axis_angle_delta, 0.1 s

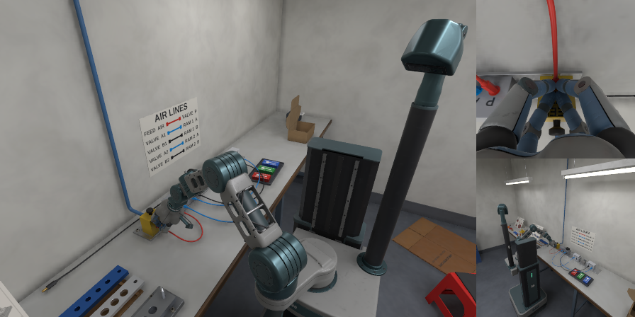R 97 -615 63, 0 -55 -83, 70 -59 39, 6, tips 0 -13 160, 14 0 160, 0 12 159, -12 0 158. Base. Camera 662 88 822, -76 -45 -47, -50 87 -1

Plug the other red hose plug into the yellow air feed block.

position: 0.0 -0.5 0.1; rotation: -0.98 0.17 0.09 0.4; gripper: 0.0; thumb: 0.0 2.4 -1.4; index: -3.2 0.0 -2.0; middle: 0.0 -0.2 -0.1; ring: 0.3 0.0 0.0
base: 0.0 0.0 0.0
